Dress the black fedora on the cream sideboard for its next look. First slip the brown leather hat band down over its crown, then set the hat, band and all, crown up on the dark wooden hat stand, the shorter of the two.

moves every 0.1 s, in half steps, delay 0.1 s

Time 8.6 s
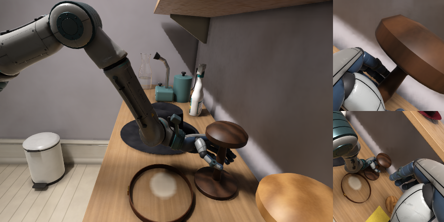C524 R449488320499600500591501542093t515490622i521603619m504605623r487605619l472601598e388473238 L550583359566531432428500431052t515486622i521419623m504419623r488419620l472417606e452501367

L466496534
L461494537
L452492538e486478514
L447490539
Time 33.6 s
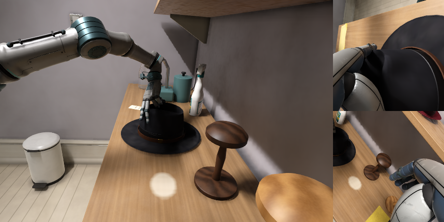C524 R448488320500600500591500542093t515490622i521603619m504605623r487605619l472601598e388473238 L499584437544590498543481588093t505514620i527360592m504366611r492474568l481471565e451510390

L500502500500500500500t508485501m498512507
L502504501t509485501m498512507
Lt509484501m497512507
hold
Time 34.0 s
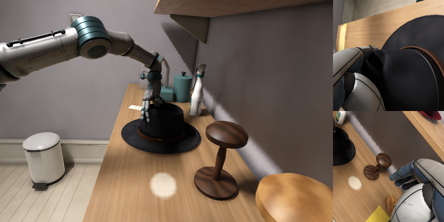C524 R448488320500600500591500542093t515490622i521603619m504605623r487605619l472601598e388473238 L499584437544590498544480588093t509511620i526364597m504368613r492474568l481471565e451510390

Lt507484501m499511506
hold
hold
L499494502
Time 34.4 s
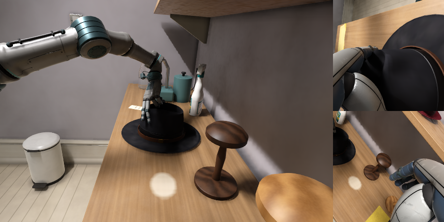C524 R448488320500600500591500542093t515490622i521603619m504605623r487605619l472601598e388473238 L500584437545589498544480588093t511510621i525364598m503369614r492474568l481471565e451510390

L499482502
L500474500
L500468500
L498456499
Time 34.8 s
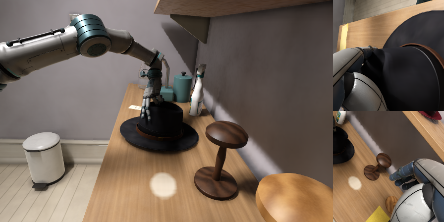C524 R449488320499600500591501542093t515490622i521603619m504605623r487605619l472601598e388473238 L499580438544590498543481588093t518505622i525365599m503372615r492474568l481471565e450507390

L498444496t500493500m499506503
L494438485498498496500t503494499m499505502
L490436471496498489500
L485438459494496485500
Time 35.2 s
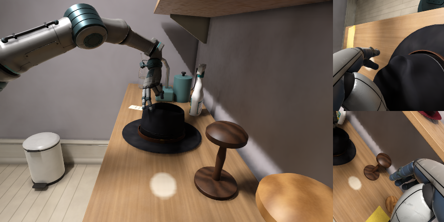C524 R449488320499600500591501542093t515490622i521603619m504605623r487605619l472601598e388473238 L499567435547588497542480589093t519493621i525368602m502381620r492474568l481471565e447498386

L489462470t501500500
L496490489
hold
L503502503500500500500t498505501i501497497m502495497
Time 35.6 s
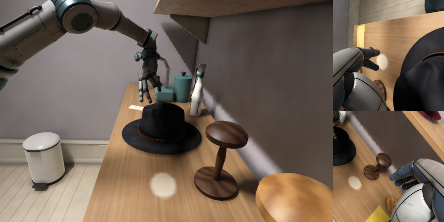C524 R448488320500600500591500542093t515490622i521603619m504605623r487605619l472601598e388473238 L497560430552586497540480590093t520492621i525368602m502382620r492474568l481471565e445493382

Lt495516500i501496496m503487493
L498498499t497517500i501496496
Lt500517498i501496496m501488493
Lt501514497i501497496m500489492
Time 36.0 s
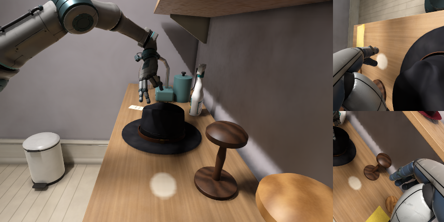C524 R448488320500600500591501542093t515490622i521603619m504605623r487605619l472601598e388473238 L497560430552585497540479589093t517506621i526364598m504371614r492474568l481471565e445493382

Li501497496m500491493
Li500497496m500493495
Lm500496497
Lm500497498
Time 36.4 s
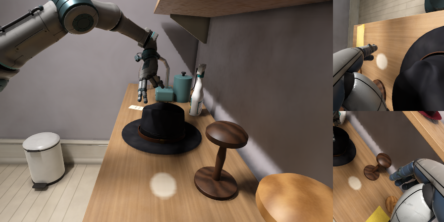C524 R449488320500600500591501542093t515490622i521603619m504605623r487605619l472601598e388473238 L497560430552586497540479590093t518519619i527360593m504359606r492474568l481471565e445493382

Li500499499
Lm500499499
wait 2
L505516512498502506500i500501501
L513536524495506512500
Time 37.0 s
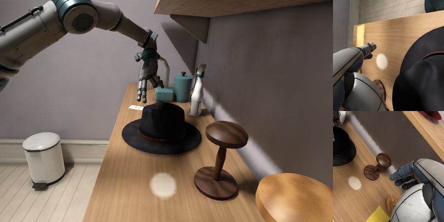C524 R448488320500600500591500542093t515490622i521603619m504605623r487605619l472601598e388473238 L497562431550586496541481589093t518519618i527359591m504356603r492474568l481471565e445495384

L521550534496508515500e520566554
L521556534496506515500e529590543
L513554522498504509500e523576525
L505548507499502502500e512544507
